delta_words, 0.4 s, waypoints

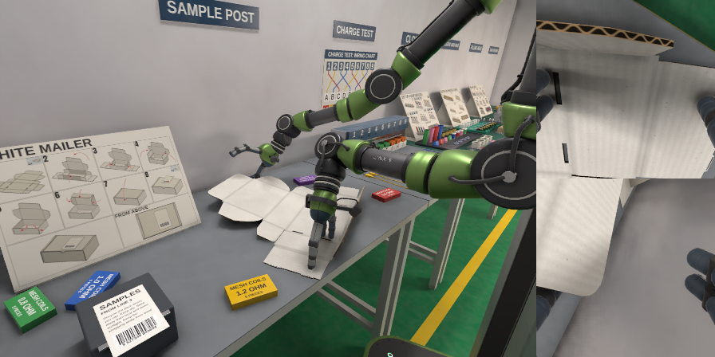R -101 345 986, -89 31 -32, -29 -95 -11, 99, tips 0 -59 145, 12 57 147, -12 57 147. L 130 416 599, 0 100 1, -43 1 -90, 120, tips 0 69 145, 12 -68 146, -12 -68 146. Base. Camera 432, 0 37 93, 100 0 0

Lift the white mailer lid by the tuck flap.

R right 37 up 87 near 26 tipnear 2 ccw 13 tipleft 3 open 1t500499500i500500500m500500500 L right 1 down 7 tipnear 1 close 3t500497501i500501501m500501501 B500500500
